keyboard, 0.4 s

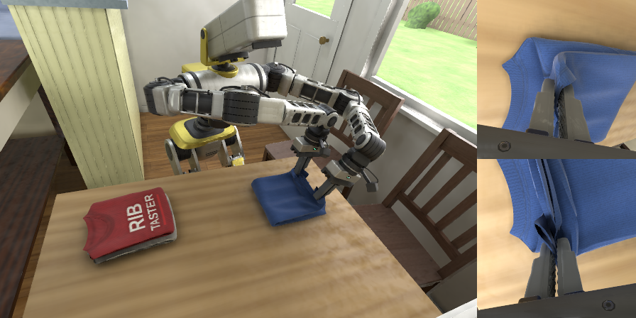R 261 557 633, -14 99 -9, -93 -16 -32, 5. L 304 559 522, -44 89 -12, -83 -46 -31, 7. Base. Camera 1395, 6 64 77, 100 -9 0

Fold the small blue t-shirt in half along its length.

R> d2 f6 z2 L> d2 f6 j1
